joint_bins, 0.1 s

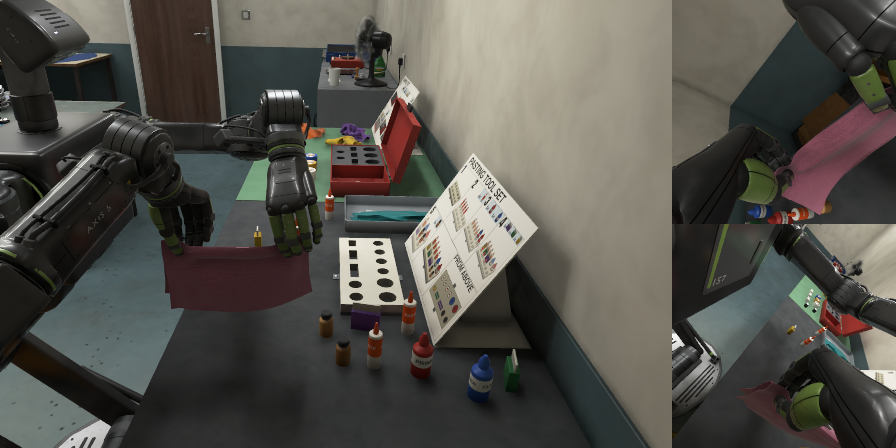R joints 88 67 -57 130 121 -79 -23, 298 -166 246, 5 -1 -100, -1 100 -1, 0, tips 16 43 121, 21 59 124, 4 58 124, -13 57 122, -27 59 109. L joints 90 -1 -64 73 85 -76 -20, 477 -162 251, 18 -1 -98, 0 100 -1, 0, tips 16 -46 121, 21 -60 124, 4 -58 124, -12 -56 122, -28 -59 109. Torso joints 357. Base. Camera 537 -832 620, 1 90 -44, 100 -1 2

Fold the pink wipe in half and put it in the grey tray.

129 127 129 126 129 126 129 0 129 129 128 127 127 128 128 128 128 128 128 128 128 127 128 129 128 129 127 129 127 128 1 128 128 128 128 128 128 128 128 128 128 128 128 128 128 128 128 128 128 128
